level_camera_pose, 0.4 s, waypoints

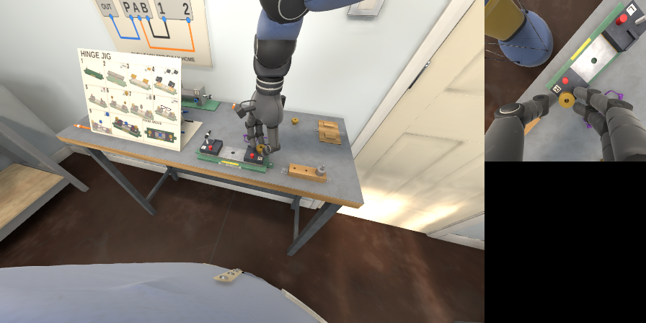R 59 345 371, -1 100 1, -40 -1 92, 29, tips 0 -26 177, 15 24 178, -15 25 178. Base. Camera 426, 0 75 66, 100 0 0
R515586343499600501460499592029t500500500i500500500m500500500 B500500500

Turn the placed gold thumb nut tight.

R515586343499600501458499591032t500499500i500502500m500503500
